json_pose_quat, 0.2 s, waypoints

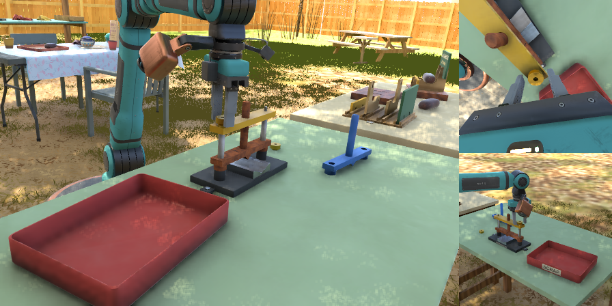R 795 -134 155, 0 -1 -100, 97 -23 0, 48. Base. Camera 1402 -653 372, -70 63 -35, 65 76 6
{"arm": {"position": [0.795, -0.134, 0.155], "rotation": [0.003, 0.784, 0.621, -0.001], "gripper": 0.048}, "base": [0.000, 0.000, 0.000]}

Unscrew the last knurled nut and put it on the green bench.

{"arm": {"position": [0.795, -0.134, 0.154], "rotation": [0.003, 0.747, 0.665, -0.001], "gripper": 0.008}}
